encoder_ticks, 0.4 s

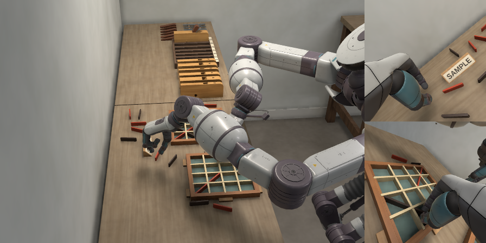R joints 124 44 -90 126 55 -62 56, 654 19 26, 8 7 -99, 80 59 10, 0, tips 21 47 153, 24 70 155, 8 55 83. L joints 122 29 -79 87 57 -70 49, 924 25 85, 7 -2 -100, -98 19 -7, 5, tips 22 -40 153, 24 -76 155, 9 -54 93. Torso joints 301. Base. Camera 898 1373 1109, -5 -83 -55, -100 7 -2
3454,2543,1026,3487,2671,1345,2681,0,21,47,153,24,70,155,8,55,83,3434,2383,1152,3033,2693,1248,2601,5,22,-40,153,24,-76,155,9,-54,93,301,0,0,2048

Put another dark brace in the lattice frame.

3452,2543,1025,3486,2668,1346,2681,3,21,40,153,23,76,154,8,55,83,3434,2383,1152,3032,2693,1248,2601,5,22,-40,153,24,-76,155,9,-55,92,300,0,0,2048
